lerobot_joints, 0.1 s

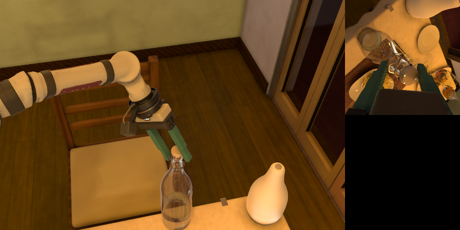R joints 47 21 83 -51 78 -37, 237 -414 1059, -19 -46 -87, -33 -81 49, 48. Camera -256 -463 1724, 68 8 -73, 12 -99 0
{"j1.pos": 47.1, "j2.pos": 21.0, "j3.pos": 83.1, "j4.pos": -51.3, "j5.pos": 77.6, "j6.pos": -37.0, "grip.pos": 60}

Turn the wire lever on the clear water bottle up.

{"j1.pos": 48.4, "j2.pos": 21.6, "j3.pos": 80.8, "j4.pos": -48.9, "j5.pos": 79.4, "j6.pos": -40.7, "grip.pos": 55}
